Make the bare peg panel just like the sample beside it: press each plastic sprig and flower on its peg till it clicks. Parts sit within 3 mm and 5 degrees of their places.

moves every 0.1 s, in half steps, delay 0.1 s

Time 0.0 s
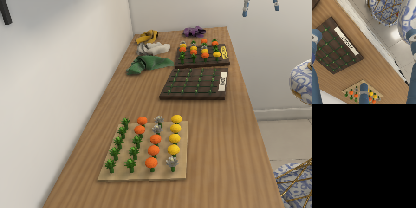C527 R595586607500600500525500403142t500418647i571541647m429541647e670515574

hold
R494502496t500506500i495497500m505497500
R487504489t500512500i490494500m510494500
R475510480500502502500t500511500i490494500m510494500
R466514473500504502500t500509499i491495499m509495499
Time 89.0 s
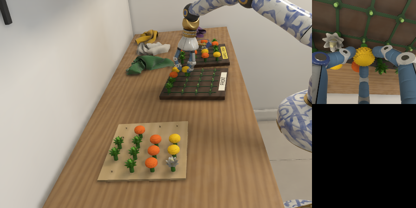C527 R520646615482598500448491415032t500476646i521512646m479512646e577559553

R500516500
R500516500
R500514500
R500514500
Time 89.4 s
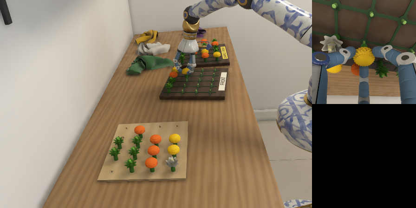C527 R520649615483598500448491415032t500476646i521512646m479512646e577561553

R500512500
hold
hold
hold
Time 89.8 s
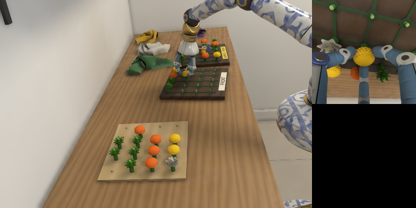C527 R520651615483598500448491415032t500476646i521512646m479512646e576562554

R500516500t500513495i484490492m517490492
R500530500t500518491i477486487m523486486
R500528500t500519491
Rt500518492m524486487
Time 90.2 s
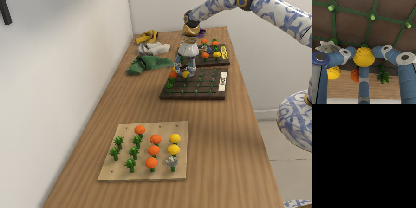C527 R520653615482598500448491415031t500477645i520512645m479512646e576562554

R500506500
R500492500
R500490500
hold
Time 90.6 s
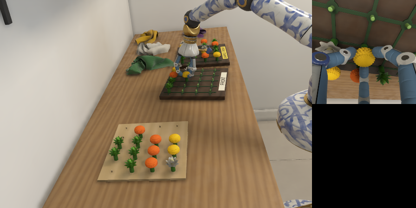C527 R520653615483598500448491415031t500477646i521512646m480512646e576562554

hold
Rt500510496i487493494m512493494
Rt500501500i499500500m500500501
Rt500499500i501500500m499500500
Rt500499500i501501500m499501500
Rt500498499i501501499m498501499
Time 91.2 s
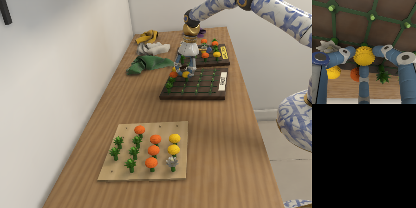C527 R520652615482598500448491415035t500475646i523513647m479512647e577561554

Rt500497499i501501499
Rt500498500m498501500
hold
R500492498i501501500m498501500
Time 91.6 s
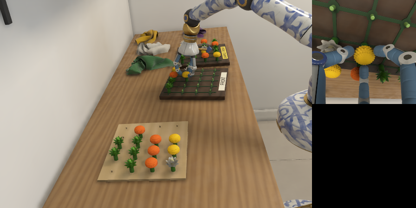C527 R520652615482598500448491415039t500472646i524514646m477513646e577562554

R498476496t500499500
R490464477m498501500
R478462450i501501500
R466468423
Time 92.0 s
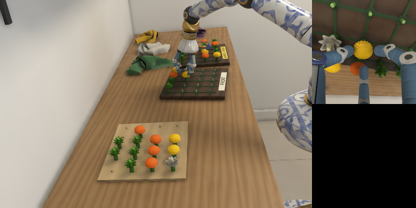C527 R518647612482598500448491415041t500471646i525514646m475514646e576556550

R459478407500498500500
R453488398
R453492396500496500500e480472438
R453494396
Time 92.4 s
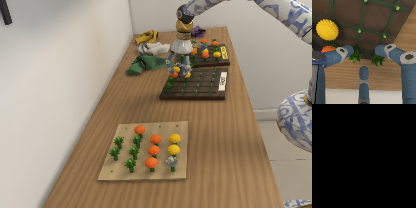C527 R509642592482598500449491414042t500471646i525515646m475514646e573548537

R454494394498496498500
R453496396
R453498396500496500500
R453500396
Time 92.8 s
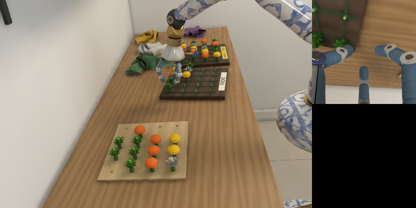C527 R498642567483598500452491413042t500471646i525515646m475514646e570545526

R453500396500496500500
R453502396498496500500
R453504396498496500500
R453506396500496500500
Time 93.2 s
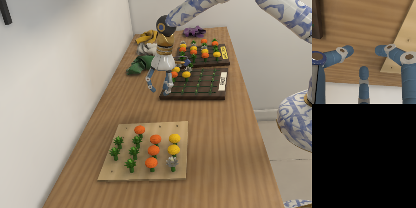C527 R488642545483598499454491412042t500471646i525515646m475514646e566546516

R453506398e476516446
R453506396500498502500e476520446
R453508396500498502500e478522450
R457510403e477526454
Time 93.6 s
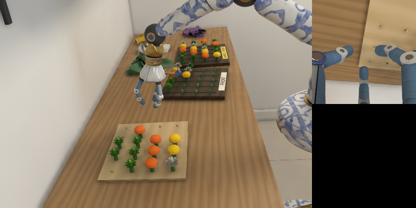C527 R479643526482598499455491411042t500471646i525515646m475514646e561550505

R460516413500498500500e477532460
R469520434e480530470
R481522459e485522481
R491516479e493512491
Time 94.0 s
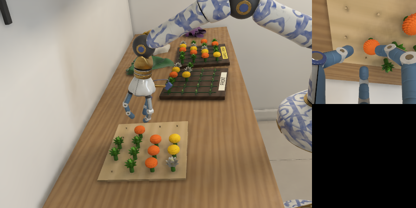C527 R471647510483599499456492410042t500471646i525515646m475514646e557556498

R496508494e498506498
hold
R500500500
hold
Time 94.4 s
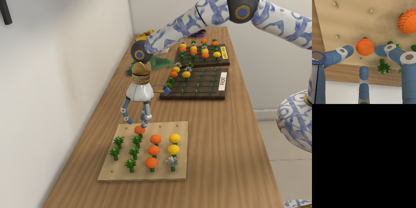C527 R471649508482598499456491410042t500471646i525515646m475514646e557557498

R500504500
R500512498
R500522498
R500528498
R500528498
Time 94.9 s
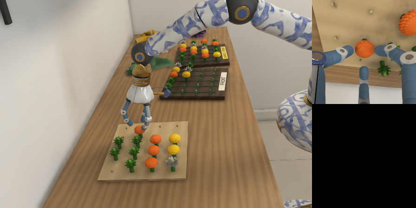C527 R471652508482598499456491410042t500471646i525515646m475514646e556558498

R500522500
R500512500
hold
hold
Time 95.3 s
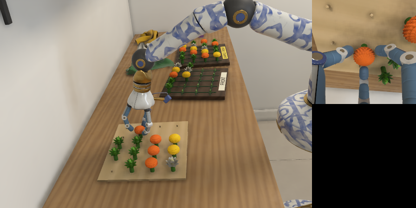C527 R471656508482598499456491410042t500471646i525515646m475514646e555560498

Rt500501500i499499500m502499500
Rt500504500i497498500m504498500
hold
Rt500504500i497498500m504498500
Rt500504500i497498500m504498500
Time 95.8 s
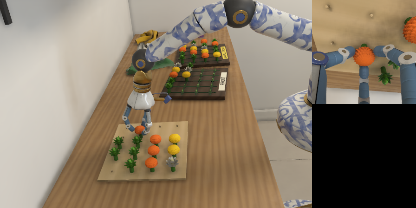C527 R471656508482598499456491410036t500475646i523513646m478513646e555560498

Rt500499500i497498500m499500500
Rt500501500i498499499m503498499
Rt500505498i494496497m507496497
R500498500i494496497m509495497
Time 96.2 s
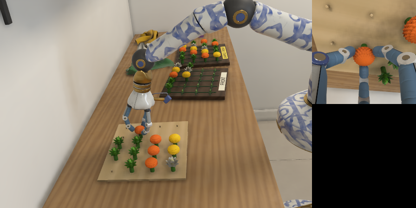C527 R470656508482598499456491410033t500476646i521512646m479512646e555560498

R502490500t500506498m508496497
R502478500
R502464502i494497498m507496497
R504454506
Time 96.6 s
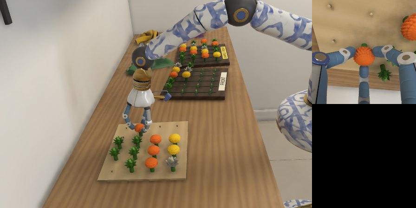C527 R471652508482598499456491410033t500476646i522512646m479512646e556558498

R514446531
R528444558
R540456581498502500500
R547470594
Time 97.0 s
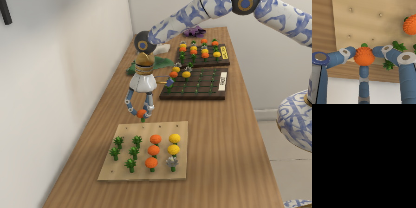C527 R477641521482598498456490411033t500476646i521513646m479512646e561549503

R549482602500502500500
R551486604500504500500e525476540
R551490604500504498500
R551492604500504498500
